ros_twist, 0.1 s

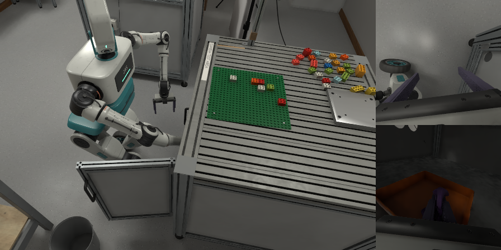R 712 32 576, 76 48 -43, 53 -85 0, 17. L 235 331 418, 0 1 -100, 92 40 0, 128. Base. Camera 610 -864 1790, -10 62 -77, 97 22 5

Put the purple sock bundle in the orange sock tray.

right_twist: {linear: {x: 0.002, y: -0.001, z: -0.029}, angular: {x: 0.00, y: 0.00, z: 0.00}}
right_gripper: {position: 0.057}
left_twist: {linear: {x: 0.000, y: 0.000, z: 0.000}, angular: {x: 0.00, y: 0.00, z: 0.00}}
left_gripper: {position: 0.128}
cmd_vel: {linear: {x: 0.000, y: 0.000}, angular: {z: 0.00}}
